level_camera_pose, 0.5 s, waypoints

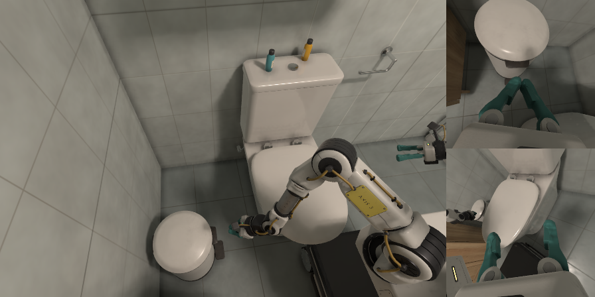R 648 695 466, -75 59 30, 57 35 74, 72. L 32 904 249, -69 72 9, 12 0 99, 0. Camera 1357, 0 82 57, 100 0 0
R662674366425559530557535574072 L508726312431572509512500599000

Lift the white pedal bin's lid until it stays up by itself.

R662676366425559530557535574072 L508728312431572509512500599000
